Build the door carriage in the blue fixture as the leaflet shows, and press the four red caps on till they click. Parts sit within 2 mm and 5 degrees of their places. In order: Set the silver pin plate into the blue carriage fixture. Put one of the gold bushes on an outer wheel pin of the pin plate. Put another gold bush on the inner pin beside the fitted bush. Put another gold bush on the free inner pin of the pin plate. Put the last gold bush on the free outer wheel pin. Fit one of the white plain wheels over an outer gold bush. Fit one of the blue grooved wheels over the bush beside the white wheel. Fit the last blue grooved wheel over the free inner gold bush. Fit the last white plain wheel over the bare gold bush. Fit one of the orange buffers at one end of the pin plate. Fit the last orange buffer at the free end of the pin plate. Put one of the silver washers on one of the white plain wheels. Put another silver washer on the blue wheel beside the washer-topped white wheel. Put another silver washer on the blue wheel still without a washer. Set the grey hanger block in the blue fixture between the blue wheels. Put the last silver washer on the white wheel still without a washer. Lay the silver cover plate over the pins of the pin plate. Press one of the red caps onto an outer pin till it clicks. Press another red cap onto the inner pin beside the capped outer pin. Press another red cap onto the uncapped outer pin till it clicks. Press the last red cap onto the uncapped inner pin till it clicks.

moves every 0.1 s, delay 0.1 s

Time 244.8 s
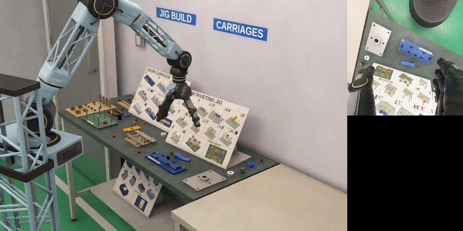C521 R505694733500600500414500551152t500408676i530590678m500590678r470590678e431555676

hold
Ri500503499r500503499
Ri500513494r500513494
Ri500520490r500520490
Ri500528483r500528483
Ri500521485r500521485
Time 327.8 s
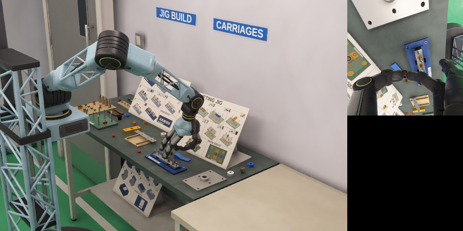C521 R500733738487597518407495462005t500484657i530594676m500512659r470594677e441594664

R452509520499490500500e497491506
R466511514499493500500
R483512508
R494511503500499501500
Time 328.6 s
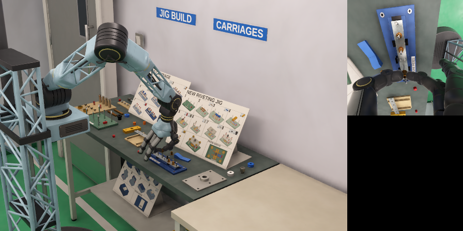C521 R484739744486598516412495453005t500484657i530594676m500512659r470594677e442592667

R500501500
R500502502500500501500
R500503502
R500504502
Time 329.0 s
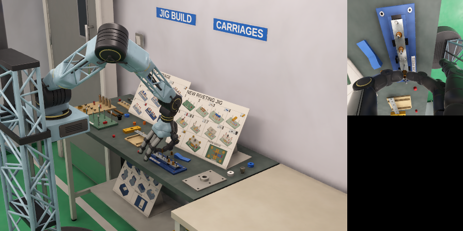C521 R484740745485598516412494453005t500484657i530594676m500512659r470594677e443593667

R500504501499500500500
R500505501
R500505500
R500505500
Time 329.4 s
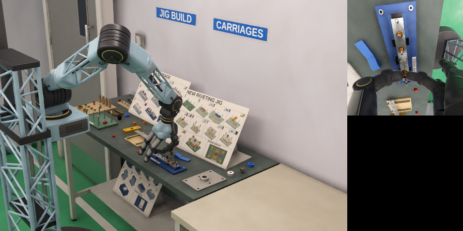C521 R484742745484598515412493453005t500484657i530594676m500512659r470594677e445594668

R500505500
R500506501
R500506500
R500505500
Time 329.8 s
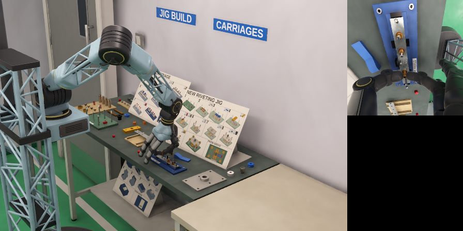C521 R484745745484598515412493453005t500484657i530594676m500512659r470594677e446595669

R500505500
R500505500
R500505501
R500504501
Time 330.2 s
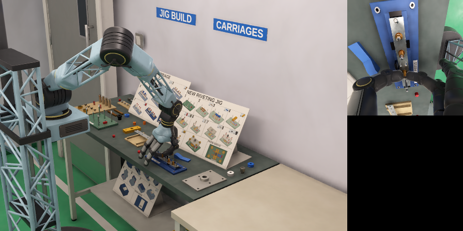C521 R484747745484598515412493453005t500484657i530594676m500512659r470594677e447597669

R500503500
R500502500
hold
hold
Rt500503499m500495498
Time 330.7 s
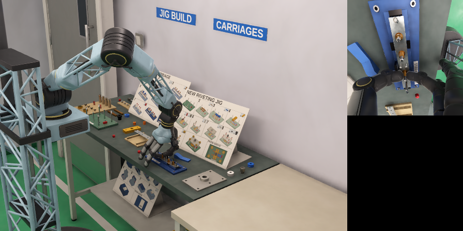C521 R484748745485598515412493453006t500484657i530594676m500513660r470594677e448597669

Rt500501500m500499500
Rt500499500m500501500
hold
Rt500498500
Rm500501500
R500500500t500495500m500504500
R500497500t500495500m500505500
R500491500t500497500i500506497r500506497
R500484500i500516491r500517491
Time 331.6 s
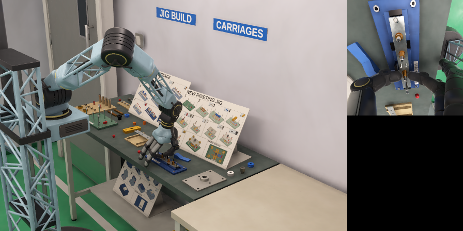C521 R484746745485598515412493453016t500479657i530595676m500518660r470595676e447596669

R502478504498503499500t500500501i500517491r500523486
R505477509495507498500i500516490m500501500r500520486e494477516
R509485516491513497500i500513491r500513490e505482527
R512495521488518497500i500512491r500508494e516490535
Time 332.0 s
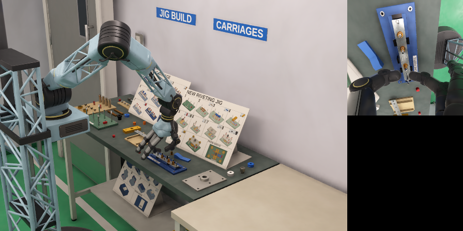C521 R486738748488599509407493463018t500478658i530615664m500519660r470619661e445588675

R514501524486520497500i500509493r500505496e524498539
R515503526485522497500e529508538
R516504527483523498500e534519536
R515510525485521499500i500501499e533521539
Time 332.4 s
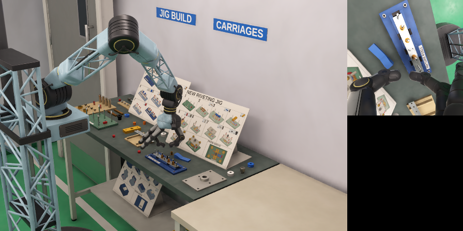C521 R493739758491599491401491495018t500478658i530624658m500519660r470624657e457591691

R511517519488516500500e528516541
R506518511493510500500
R502515505
R500510500
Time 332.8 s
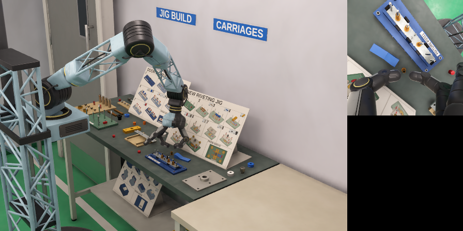C521 R496746764488597481401491513018t500478658i530624657m500519660r470624657e466598703

R500504499
hold
hold
hold
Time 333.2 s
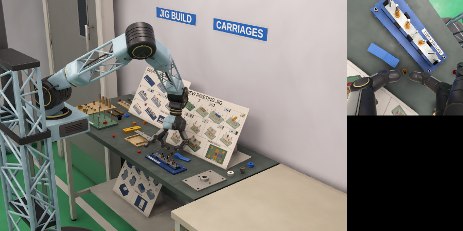C521 R496747763489598481401491512018t500478658i530624657m500519660r470624657e466598703

R500501500
R499504500499499500500
R499505501
R499506501500499500500
R499506500500499500500
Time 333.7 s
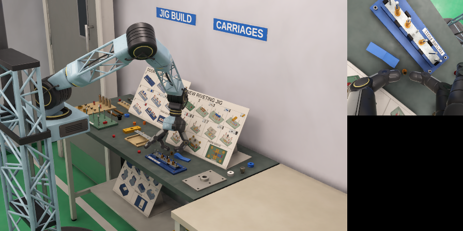C521 R495749764489597480401491511018t500478658i530624657m500519660r470624657e467599704

R499506500500499500500
R500505500
R500505499
R500506499
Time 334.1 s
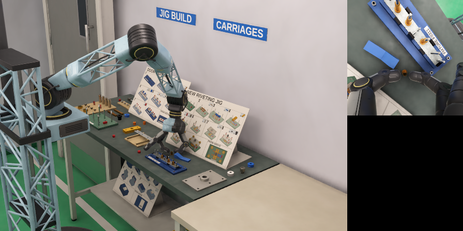C521 R495752763489597480401491510018t500478658i530624657m500519660r470624657e468601704

R500506501
R500505501
R500504500
R500500500
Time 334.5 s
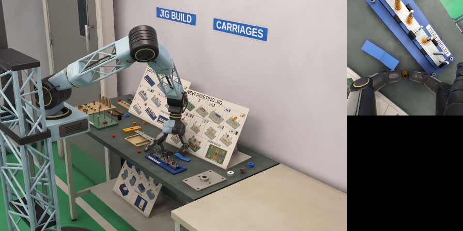C521 R496753764490597480401491510017t500479657i530624657m500519660r470624657e469602705

R499499500t500499501
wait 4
Rt500502500m500498500
Rt500505500m500495500
R500499500
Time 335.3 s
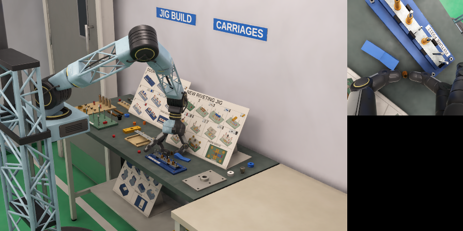C521 R495753764489597480401491510014t500480658i530624657m500518660r470624657e469601705

Rt500504500m500495500
Rt500504500m500495500
Rm500495500
Rt500500499m500498499
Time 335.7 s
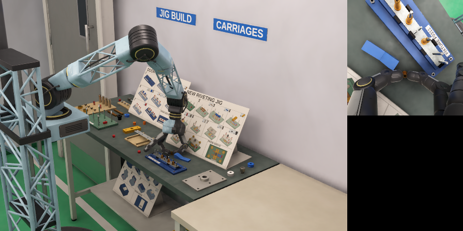C521 R495753764489597480401491510006t500484658i530624657m500513661r470624657e469601705

Rt500501498i500495504m500495496r500495504
Rt500503497i500493506m500492495r500493506
Ri500492506m500493496r500492506
Rt500505498i500492506m500493497r500492506
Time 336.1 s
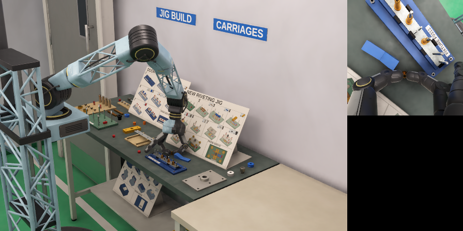C521 R495753764489597480401491510005t500484657i530618662m500512659r470618662e469601705

Ri500492506m500493497r500492506
Ri500492505r500492505
Rt500505498i500492505m500492496r500492505
Ri500492505r500492505
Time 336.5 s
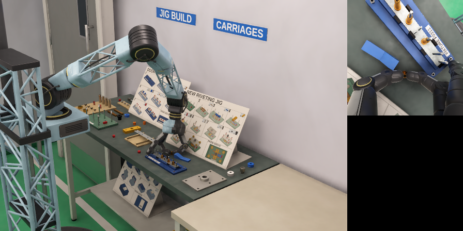C521 R495753764489597480401491510005t500484657i530608669m500512660r470610668e469601705

Ri500492505r500492505
Ri500492505r500492505
Ri500492504r500492505
Rr500492505
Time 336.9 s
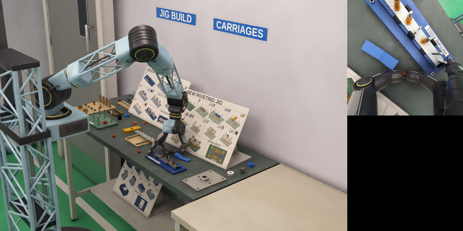C521 R495752764488597480401490510005t500484657i530602673m500512660r470607671e469601704

R501501500
R501499500i500493503
R501496501
R500491501
R499486501
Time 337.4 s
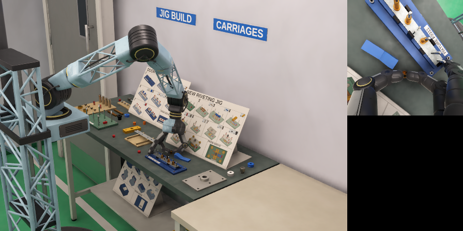C521 R495750764489597480401490510005t500484657i530599674m500512660r470601674e468600705

R499483501
R498481500500499500500
R497475498500496500500e487483494
R493472495500490499500e483479491
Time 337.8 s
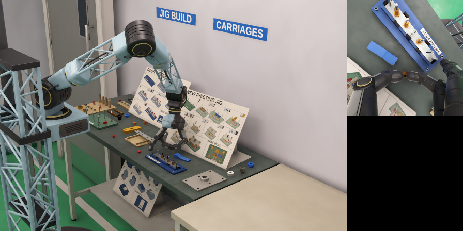C521 R495744764489597480401491509005t500484657i530596675m500512660r470600674e464594704

R484477487500478499500e479477488
R475486481500467499500e477477485
R472492478500463499500e476478483
R474496479500465499500e477481484
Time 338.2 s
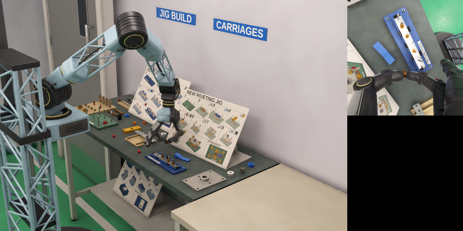C521 R487735758499598478404493473005t500484657i530596675m500512660r470600674e454584698

R479503483500472499500e484490487
R486509488500481500500e494498490
R493512494500490500500e502504495
R498511498
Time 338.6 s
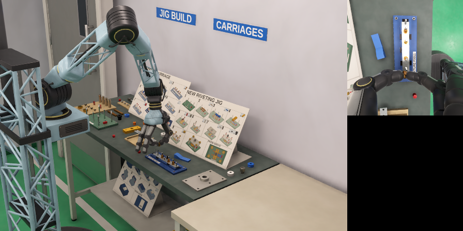C521 R480737752508598480420495441005t500484657i530596675m500512660r470600674e450582694

hold
hold
R500500500
hold
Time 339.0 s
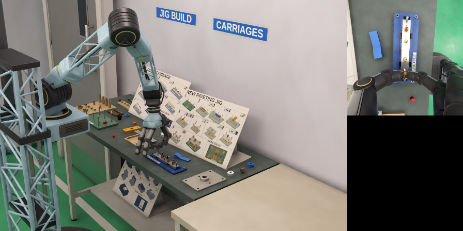C521 R479739752508598480420495440005t500484657i530596675m500512660r470600674e451583694

hold
R500501499
R499503499
R499505499
R499505499
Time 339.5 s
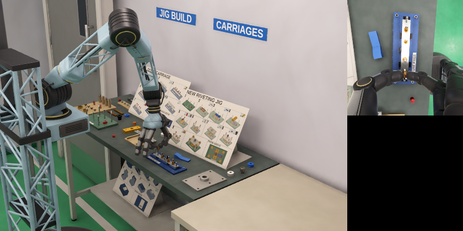C521 R479740751508598480420495440005t500484657i530596675m500512660r470600674e452584694

R500505499
R500505500
R500505500
R500505500
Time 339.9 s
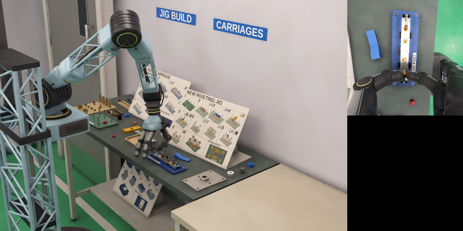C521 R479742751508598480420495440005t500484657i530596675m500512660r470600674e454585694

R500506500
R500506500
R500505500
R500505501
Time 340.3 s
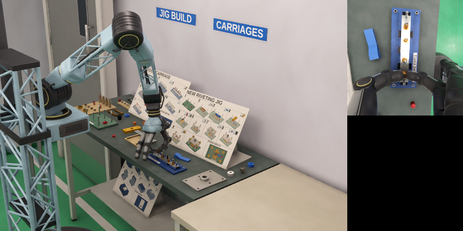C521 R479745751508598480420495440005t500484657i530596675m500512660r470600674e455587694

R500505501
R500505500
R500505499e504506497
R500504500
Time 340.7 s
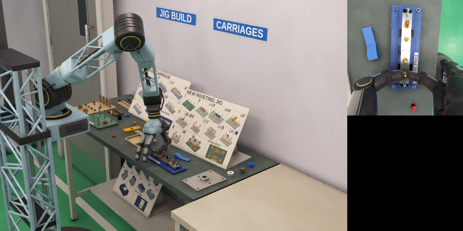C521 R479747751508598480420495440005t500484657i530596675m500512660r470600674e457589694

R500503500
hold
hold
hold
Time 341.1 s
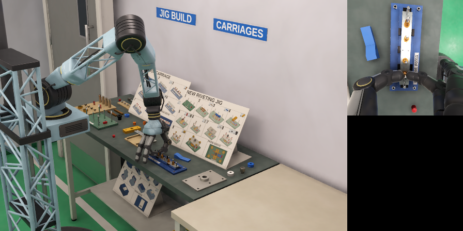C521 R479748751508598480420495440004t500485657i530596675m500512659r470600674e457590694

Rt500503499i500499501m500494497r500499500
Rt500501500i500499500m500498499
Rt500499500i500500499m500501500r500501500
Ri500501500r500501500
Rt500499500i500501500
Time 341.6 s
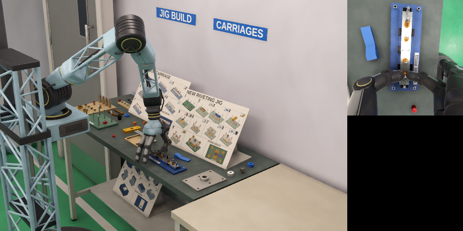C521 R479748751508598480420495440007t500484657i530596675m500514660r470600674e457590694

R500500500t500498500m500501500
R500499500t500496500m500503500
R500497500t500491501i500511495m500508500r500509494
R499490500t500489501i500517491m500511500r500514491
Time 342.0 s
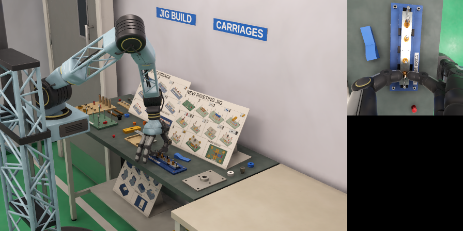C521 R479747751508598480420495440014t500480657i530598675m500517660r470602674e457589694

R500483499500501500500t500488501i500516490m500512500r500515490
R504479497500509500500t500492500i500514490r500515489
R510479493501518500500t500495501i500513490m500505500r500511491e486489492
R518483487501532501500t500498500i500510492r500508493e490496488
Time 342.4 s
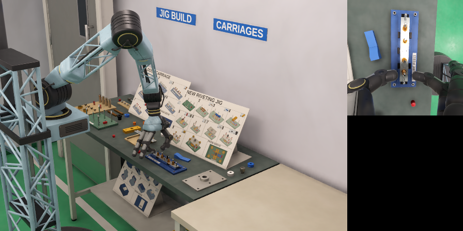C521 R481739750506598480413495450036t500469658i530619662m500529660r470620661e452583693

R524488481502544501500e494501487
R527492479502549501500e497503487
R526494478502549501500i500501499r500501499e498505486
R526494479502549500500i500501499e497504487
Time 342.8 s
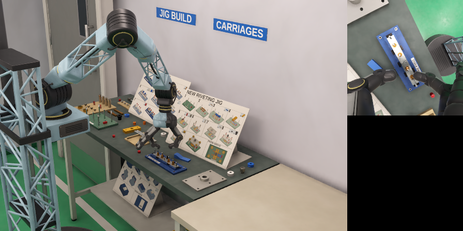C521 R491735742491598483401494516038t500468658i530624658m500529660r470624657e450584688

R526495479502550499500e496503488
R526495479502550499500e495502489
R526495478502549499500e494501489
R526495478501549499500e494500491
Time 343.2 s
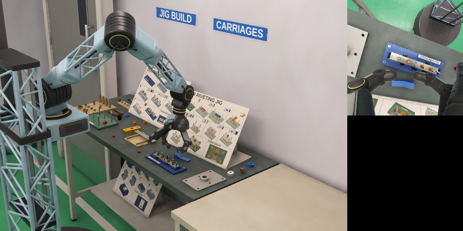C521 R502733733484599496438493578038t500468658i530624657m500530660r470624657e448585683

R525495478501549498500e494498493
R525496479501549498500e493496495
R525496479501549497500e493494498
R525496480500549497500e495493502
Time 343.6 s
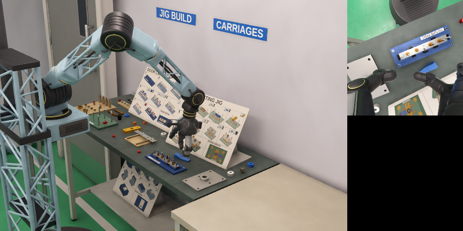C521 R513732724487599508506493600038t500468658i530625657m500530660r470624657e445584681

R525496481500550498500
R526497482500550498500
R527498482499549498500
R528499484498549498500
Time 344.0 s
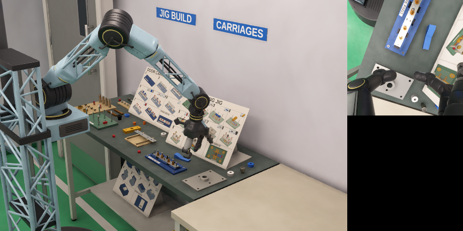C521 R524730716497599513571493570038t500468658i530625657m500530660r470624657e445581685

R531500487498549498500
R534503490497548499500
R536505493496547500500e521505535
R539508497496547501500
